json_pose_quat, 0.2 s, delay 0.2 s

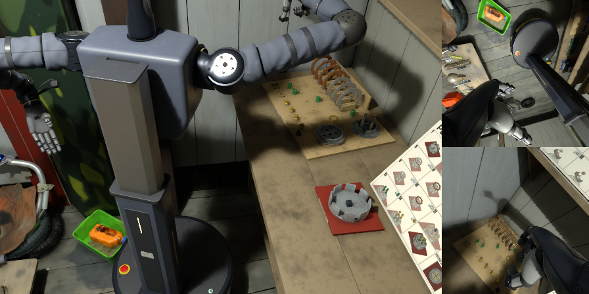R 489 -353 1200, 0 1 -100, 72 -70 0, 30, tips 16 16 107, 16 79 107, 6 44 75, -10 41 66, -21 39 60. L 11 377 912, -63 -77 -9, -1 -11 99, 96, tips 15 12 123, 21 -106 124, 4 -106 125, -13 -107 122, -28 -104 102. Base. Camera -802 -437 1798, 70 19 -69, 25 -97 -1
{"right": {"position": [0.489, -0.353, 1.200], "rotation": [0.003, -0.921, -0.389, -0.001], "gripper": 0.030, "thumb": [0.016, 0.016, 0.107], "index": [0.016, 0.079, 0.107], "middle": [0.006, 0.044, 0.075], "ring": [-0.010, 0.041, 0.066], "little": [-0.021, 0.039, 0.060]}, "left": {"position": [0.011, 0.377, 0.912], "rotation": [0.629, 0.703, -0.225, -0.244], "gripper": 0.096, "thumb": [0.015, 0.012, 0.123], "index": [0.021, -0.106, 0.124], "middle": [0.004, -0.106, 0.125], "ring": [-0.013, -0.107, 0.122], "little": [-0.028, -0.104, 0.102]}, "base": [0.000, 0.000, 0.000]}

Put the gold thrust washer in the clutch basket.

{"right": {"position": [0.488, -0.402, 1.124], "rotation": [0.000, -0.969, -0.248, -0.002], "gripper": 0.031, "thumb": [0.015, 0.016, 0.107]}, "base": [0.000, 0.000, -0.001]}
